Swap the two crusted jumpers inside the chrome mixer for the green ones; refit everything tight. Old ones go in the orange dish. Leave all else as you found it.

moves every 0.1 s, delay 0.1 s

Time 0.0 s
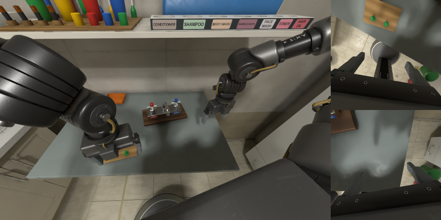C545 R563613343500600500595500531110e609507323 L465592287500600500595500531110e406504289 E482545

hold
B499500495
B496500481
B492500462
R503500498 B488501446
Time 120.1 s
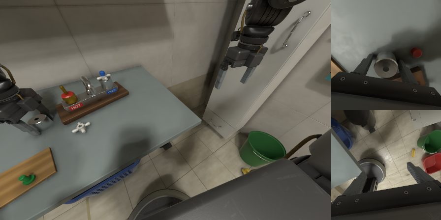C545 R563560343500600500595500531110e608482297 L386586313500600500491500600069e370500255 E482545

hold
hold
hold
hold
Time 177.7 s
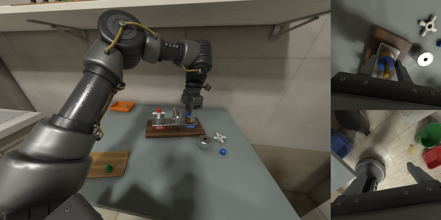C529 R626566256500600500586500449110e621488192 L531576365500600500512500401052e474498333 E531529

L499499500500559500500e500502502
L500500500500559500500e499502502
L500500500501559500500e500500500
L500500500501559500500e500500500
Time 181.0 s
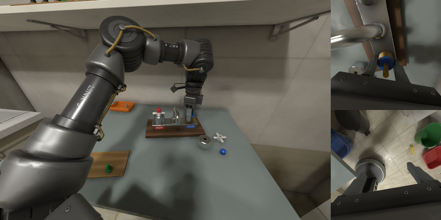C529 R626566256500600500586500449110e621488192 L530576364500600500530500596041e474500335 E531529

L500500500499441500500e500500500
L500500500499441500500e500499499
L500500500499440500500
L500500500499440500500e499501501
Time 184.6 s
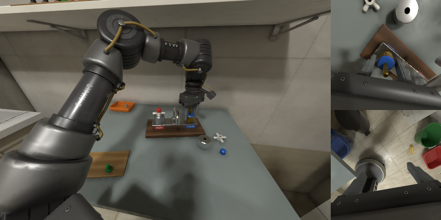C529 R626566256500600500586500449110e621488192 L530576364500600500405500467052e474498333 E531529

L500500500501559500500e500501501
L500500500500559500500e500501501
L500500500500559500500e500500500
L500500500500560500500e500500499
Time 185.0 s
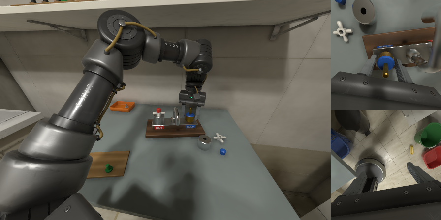C529 R626566256500600500586500449110e621488192 L530576365500600500408500538052e474498333 E531529

L500500500500559500500e500500499
L500500500500559500500e500500499
L500499500500559500500e499499499
L500499500500558500500e499499499
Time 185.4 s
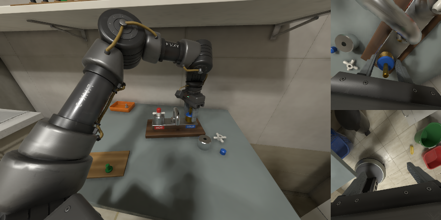C529 R626566256500600500586500449110e621488192 L531576364500600500467500594052e474498333 E531529

L500500500500559500500e499500500
L499500500500555500500e499502502
L499500500500537500500
hold
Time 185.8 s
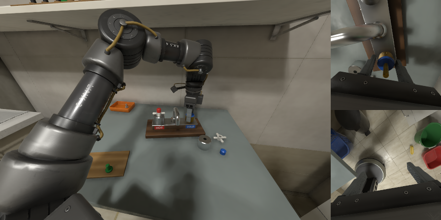C529 R626566256500600500586500449110e621488192 L530576364499600500552500585052e474498333 E531529

L500500500
L500500500500500500475
L500500500
L500500500
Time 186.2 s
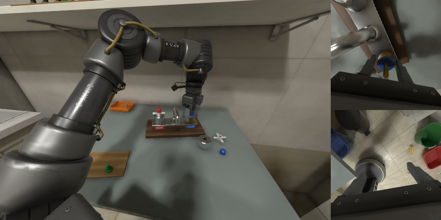C529 R626566256500600500586500449110e621488192 L530576364499600500557500582048e474498333 E531529

hold
hold
hold
L500500500500477500500
L500500500500453500500
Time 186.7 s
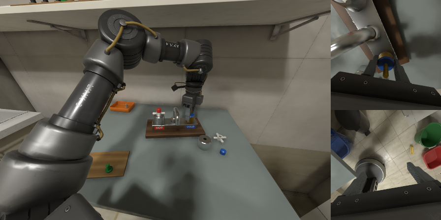C529 R626566256500600500586500449110e621488192 L530576364499600500556500583041e474498333 E531529

L500500500500441500500
L500500500500441500500e499504504
L500500500500440500500e499500500
L500500500500441500500e499499499
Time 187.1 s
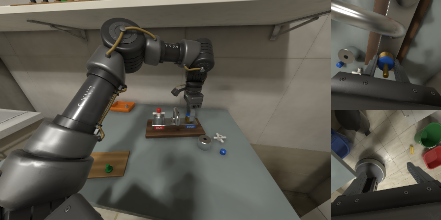C529 R627566256500600500586500449110e621488192 L530576364500600500479500598041e474501336 E531529

L500500500500440500500e499500500
L500500500500441500500e499499499
L500500501500441500500e499500500
L500500501499441500500e499501501
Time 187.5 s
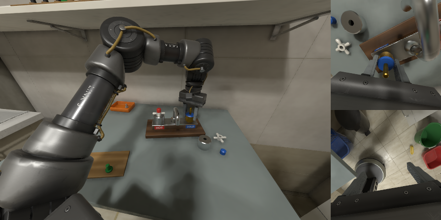C529 R626566256500600500586500449110e621488192 L531576364500600500413500550041e474500335 E531529

L500500501499440500500e499500500
L500500501500440500500e499499499
L500500501500441500500e498501501
L499500501500441500500e498501501
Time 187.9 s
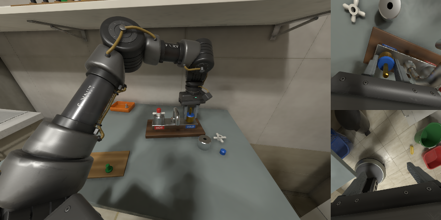C529 R626566256500600500586500449110e621488192 L531576364500600500405500469041e474500335 E531529

L499500501500440500500e499499499
L499500501500441500500e499500500
L499500501500440500500e499500500
L499500501500441500500e499501501
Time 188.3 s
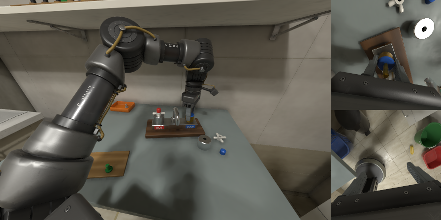C529 R626566256500600500586500449110e621488192 L531576364500600500459500409041e474500335 E531529

L499500500500440500500e499500500
L499500500500440500500e499499499
L499500500500441500500e499500500
L499500500500440500500e499501500
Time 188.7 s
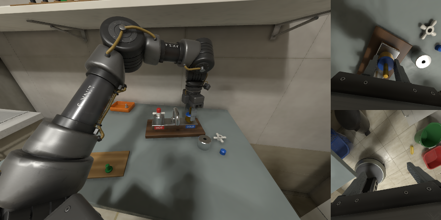C529 R626566256500600500586500449110e621488192 L531576364500600501549501413041e474500335 E531529

L499500500499440500500
L499500500499444500500e499502501
L499500500500465500500
L499500500500489499510
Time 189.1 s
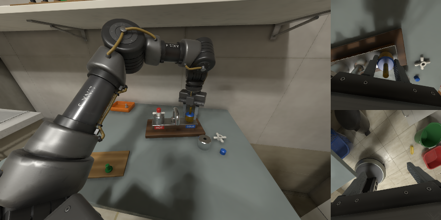C529 R626566256500600500586500449110e621488192 L531575365499600500593501464041e474501336 E531529

L499500500500520499500
L499500500500544500500e499491492
L499500500500558500500
L499500500500561500500
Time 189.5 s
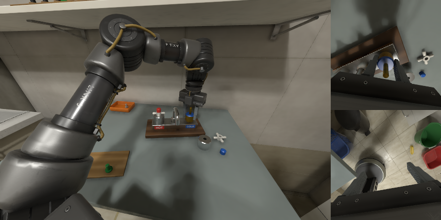C529 R626566256500600500586500449110e621488192 L531576365500600500576500435041e474499334 E531529

L500500500500561500500e499497498
L500500500500560500500e499500501
L500500500500560500500e498501501
L500500500500559500500e499500499
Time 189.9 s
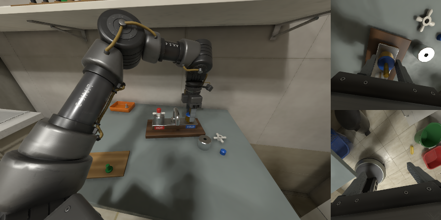C529 R626566256500600500586500449110e621488192 L530576364500600500501500400051e474498333 E531529

L500499500501559499500e499500500
L500499500501559499500e499500500
L500500500500559500500e500501501
L500500500500559500500
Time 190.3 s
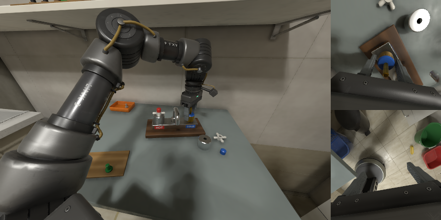C529 R626566256500600500586500449110e621487192 L530575365501600500427500432051e473497333 E531529

L500500500501559500500e501499499
L500500499501559500500e500502501
L500500499500559500500e500503502
L500500500500559500500
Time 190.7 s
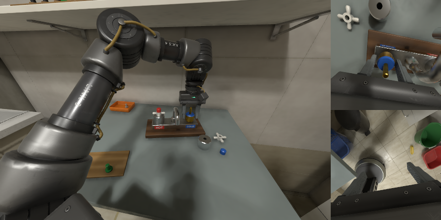C529 R626566256500600500586500449110e621488192 L531575364500600500400500508051e474498333 E531529

L500500500500559500500e500499499
L500499500501559500500e500501502
L500500500500560500500e499502502
L499500501500560500500e500500500
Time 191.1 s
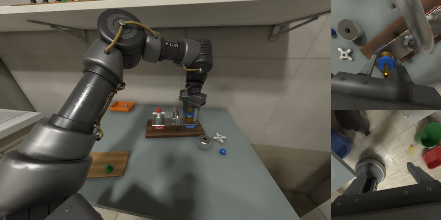C529 R626566256500600500586500449110e621488192 L531576364500600500448500585051e474498333 E531529

L499500500500559500500e500500499
L500500500500559500500e499499498
L500500500500559500500e500500500
L500500500500555500500e499501501
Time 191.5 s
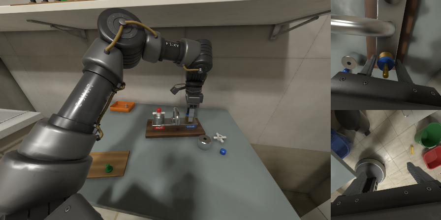C529 R626566256500600500586500449110e621488192 L530576365500600500518500598051e474498333 E531529

L500500500500536500500
L500500500500515500500
hold
L500500500500500500476
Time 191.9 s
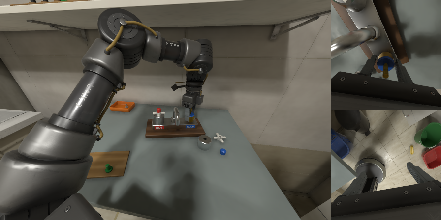C529 R626566256500600500586500449110e621488192 L531576364499600500557500582051e474498333 E531529

hold
hold
hold
hold
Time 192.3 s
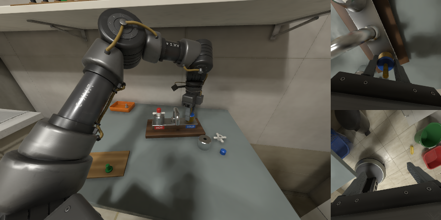C529 R626566256500600500586500449110e621488192 L530576364499600500557501582041e475498333 E531529

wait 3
L500499500500476500500
L500499500500453500500
L500499500500441500500e498508508
L500499500500441500500e498505505
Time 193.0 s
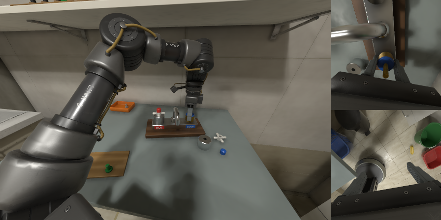C529 R626566256500600500586500449110e621488192 L530576364499600500520500598041e474499334 E531529

L500499500500441500500e498501501
L500499500500441500500e499499499
L500499500500440500500e499500500
L500499500500441500500e499500500
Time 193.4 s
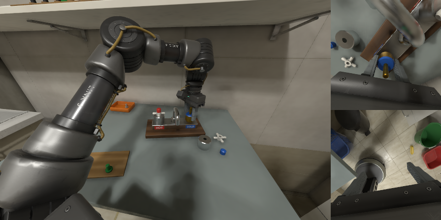C529 R626566256500600500586500449110e621488192 L530576364500600500441500580041e474500335 E531529

L500499501500441500500e499500500
L500499501500440500500e499500500
L500499501500440500500e499500500
L500499501500440500500e499499499
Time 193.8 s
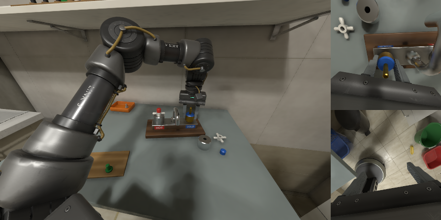C529 R626566256500600500586500449110e621488192 L531576364500600500401500510041e474501336 E531529

L500499501500441500500e499499499
L499499501500440500500e499499499
L499499501500440500500e499499499
L499498501500441500500e499499499
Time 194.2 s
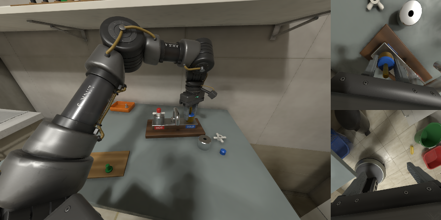C529 R626566256500600500586500449110e621488192 L531576364500600500426500433041e474500335 E531529

L499498501500441500500e500499499
L499498501500441500500e500499499
L499497500500440500500e500499499
L499497500499440500500e500498498
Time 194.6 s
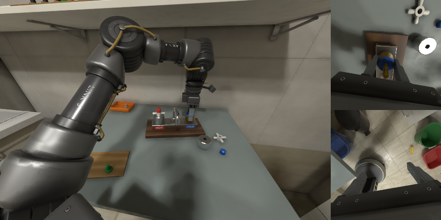C529 R626566256500600500586500449110e621488192 L531576364500600501499501400041e474500335 E531529

L499497500499441500500e500498498
L499497500500441500500e500500500
L499496500500440500500e499501500
L499496500500444500500e500501500
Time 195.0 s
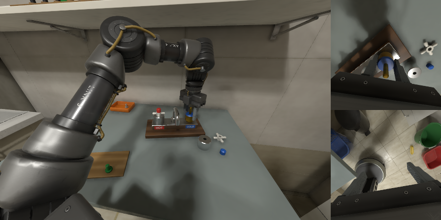C529 R626566256500600500586500449110e621488192 L531575364499600500574501433041e474500335 E531529

L499496500500464500500
hold
hold
hold
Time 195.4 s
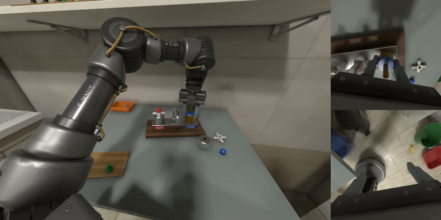C529 R627566256500600500586500449110e621488192 L530574365500600500595501469041e474501335 E531529

L500489499
L500479498
L500477493500503499500
L500482486500506500500
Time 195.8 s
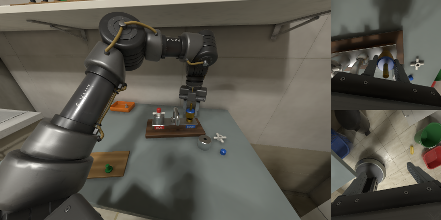C529 R626566256500600500586500449110e621488192 L531569364500600500595500469041e475499333 E531529

L500491475500512500500
L501497465500517500500e488489494
L501505459500519500500e486492497
L502510457500519500500e489496499
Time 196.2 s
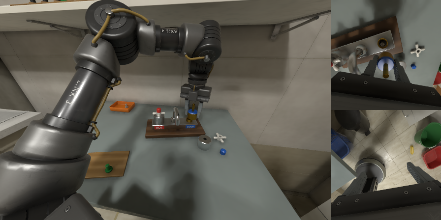C529 R626566256500600500586500449110e621488192 L531567353500600501587501452041e472494331 E531529

L502516458499519500500e492500503
L501519458499520500500
L501522458499520500500
L501523458500519500500
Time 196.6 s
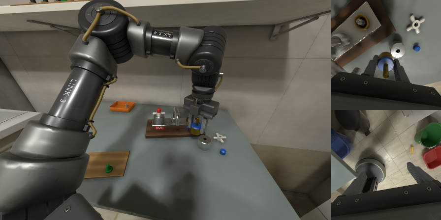C529 R626566256500600500586500449110e621488192 L531574336500600501571501429041e468494331 E531529

L502523458500519500500
L502523460499519500500
L501522469499515500500e511506501
L500521479499510500500
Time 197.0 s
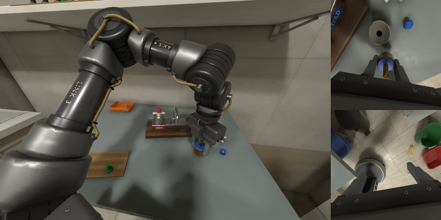C529 R626566256500600500586500449110e621488192 L532583319500600501550500413041e471496333 E531529

L500516490
L500512496
L500508500500500500500
L500504500500500500517
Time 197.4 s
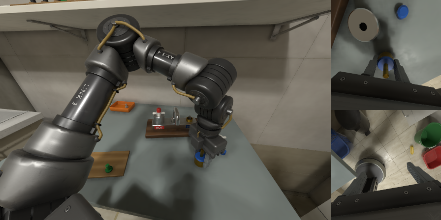C529 R626566256500600500586500449110e621488192 L532590315500600500544500410041e475500334 E531529

hold
hold
hold
hold
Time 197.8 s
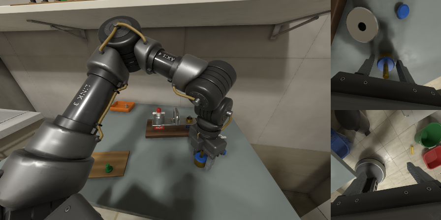C529 R626566256500600500586500449110e621488192 L532590316500600500544500410058e475500334 E531529

hold
L500487500
L500473500
L500461500
L499459501500501500500e488477482
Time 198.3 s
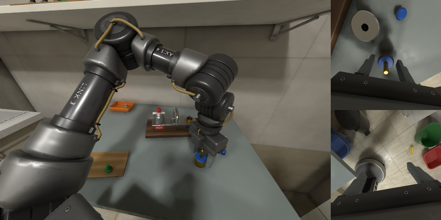C529 R626566256500600500586500449110e621488192 L532585315500600500544500410058e473497332 E531529

L499462506500503500500
L499467514500506500500
L499476526500511500500
L499483536500516500468
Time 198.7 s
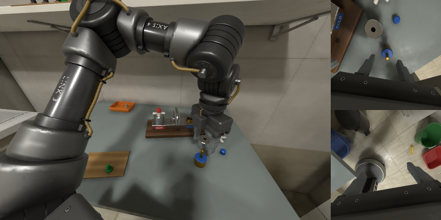C529 R626566256500600500586500449110e621488192 L532570318500600500541500409058e469490327 E531529

L498490541501519500500
L498495542501520500500
L498501542501520500500e504500498
L499505542501519500500
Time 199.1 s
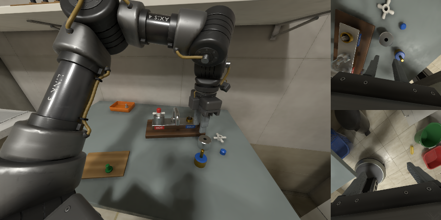C529 R626566256500600500586500449110e621488192 L532565336500600500514500401026e468488325 E531529

L499507542501519500500
L498509542501519500500
L498511543501520500500e511512510
L498511539500518500500e512514511
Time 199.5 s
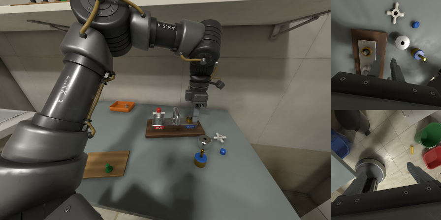C529 R626566256500600500586500449110e621488192 L531567351500600500490500400026e470490326 E531529

L499510531500514500500e510512509
L499508521501510500500e507509507
L500504510e503506504
hold
